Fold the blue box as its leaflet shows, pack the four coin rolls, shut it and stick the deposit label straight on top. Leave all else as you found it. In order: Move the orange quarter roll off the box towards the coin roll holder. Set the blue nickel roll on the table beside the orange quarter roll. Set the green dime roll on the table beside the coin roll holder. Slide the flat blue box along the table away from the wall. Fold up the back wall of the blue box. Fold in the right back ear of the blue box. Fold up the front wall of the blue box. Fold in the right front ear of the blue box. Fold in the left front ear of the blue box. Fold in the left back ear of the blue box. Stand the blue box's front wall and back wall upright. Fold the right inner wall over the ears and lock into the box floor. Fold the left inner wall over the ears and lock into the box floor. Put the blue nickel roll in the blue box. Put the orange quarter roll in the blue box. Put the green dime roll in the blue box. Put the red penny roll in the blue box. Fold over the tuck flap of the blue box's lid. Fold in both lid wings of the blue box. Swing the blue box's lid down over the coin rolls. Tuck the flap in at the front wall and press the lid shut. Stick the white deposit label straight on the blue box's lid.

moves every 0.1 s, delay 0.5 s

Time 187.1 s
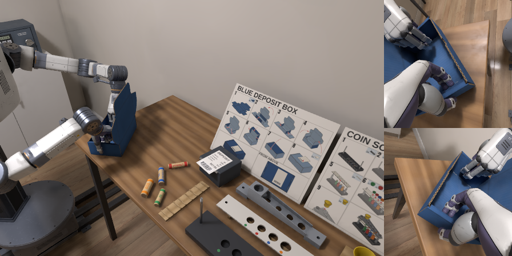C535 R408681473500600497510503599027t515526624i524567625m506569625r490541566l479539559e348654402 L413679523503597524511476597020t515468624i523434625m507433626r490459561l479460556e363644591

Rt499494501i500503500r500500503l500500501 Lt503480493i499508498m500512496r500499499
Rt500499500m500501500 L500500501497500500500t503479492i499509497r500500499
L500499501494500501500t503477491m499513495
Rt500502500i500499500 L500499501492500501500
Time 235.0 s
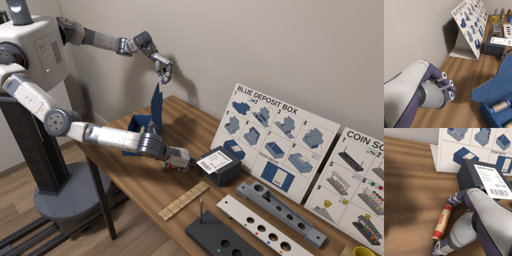C535 R488686453493595532598500522096t515491624i524602625m506602625r490540566l479539559e390633449 L468641548501586450401508512000t516457624i523447625m506450625r490459561l479460555e404634642

Rt500507501i500495500m500494501
Rt500507500i500494500m500494500
Rt500501500i500493500m500495500
Rt500499500i500499500m500499500
Rt500508501i500497501m500497501r500500499
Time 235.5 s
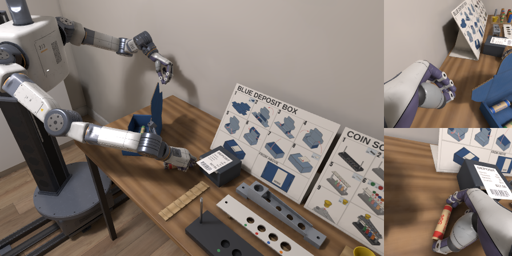C535 R488686453493595532598500522084t515498624i524598625m506597625r490540566l479539559e390633449 L468641548501586450401508512000t516457624i523447625m506450625r490459561l479460555e404634642

Rt501518500i500495501m500494500r500500497l500500498
R499499500t501524499i499490501m500491500l501500497
R500491500t501521499i499488501m500490499r500500497
R500480499t502520498i498484500m500492499r500500497l501501497
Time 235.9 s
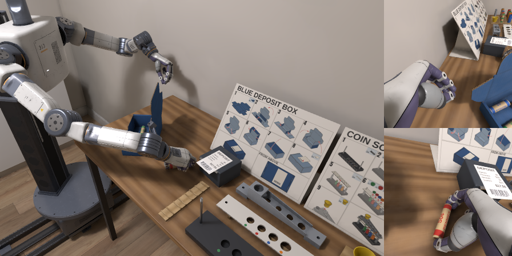C535 R488686453493595532598500522076t515501624i524593625m506592625r490540566l479539559e390633449 L468641548501586450401508512000t516457624i523447625m506450625r490459561l479460555e404634642

R501472500t503520498i498480500r500500497
R500474500t503520498m500498500r500500497l500500498
R500483500t503521498r500500497l500500498
hold
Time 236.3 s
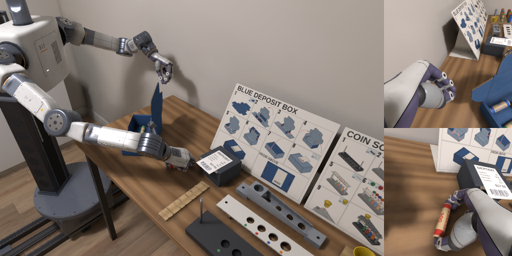C535 R488686453493595532598500522069t514507625i525595625m506587625r490540563l479539557e390634448 L468641548501586450401508512000t516457624i523447625m506450625r490459561l479460555e404634642

Ri497481500r500501498l500501498
hold
hold
R481485491499492499500t504521498r499501499l500501499e486500481
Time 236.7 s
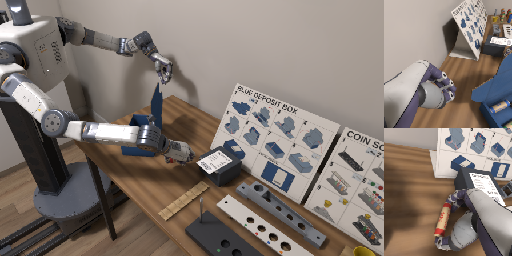C535 R488675452493595531598500522067t514507624i525595625m506583625r490540559l479539554e389632446 L468641548501586450401508512000t516457624i523447625m506450625r490459561l479460555e404634642

R461472481499483498500
R448466475498478497500
R446468478498477497500r500501499l500501499
R446474485498475498500
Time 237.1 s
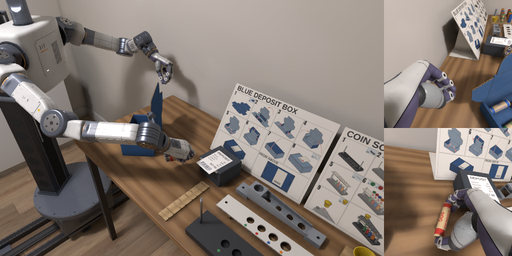C535 R488675452493595532598500522067t514507624i524595625m506583625r491541558l479540552e389632446 L468641548501586450401508512000t516457624i523447625m506450625r490459561l479460555e404634642

R445481493498474498500
R443489501498472498500
R443496507498471497500
R448501517498471497500
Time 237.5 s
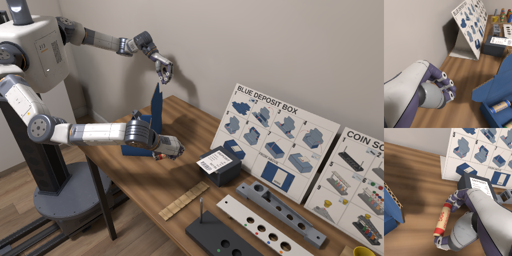C535 R473665445489596527590498544067t515508624i524595625m505583625r490541557l478541552e377632432 L468641548501586450401508512000t516457624i523447625m506450625r490459561l479460555e404634642

R457503527497472497500
R471504538497474498500
R483505548498476498500t501521498m501500500r500501500
R495505557499478499500
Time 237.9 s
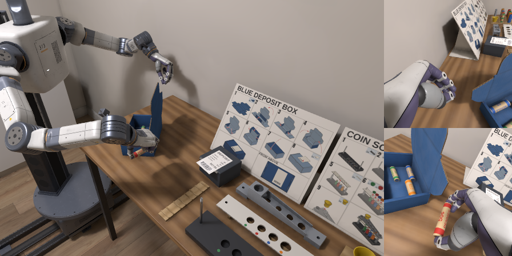C535 R450659443485597518568497573067t516508624i524596625m505583625r490542556l478542551e365634424 L468642548501586449401508512000t516457624i523447625m506450625r490459561l479460555e404634642

R504506561499480499500e527507522
R508510561499483498500
R507516553499487498500
R504524540499493499500
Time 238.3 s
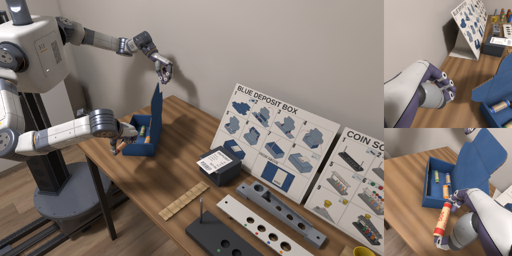C535 R435660454484598508536498593067t516508624i524595625m505583625r490542556l478542551e361638424 L468641548501586450401508512000t516457624i523447625m506450625r490459561l479460555e404634642

R502530528500497500500
R500534516
R500533508
R500531503
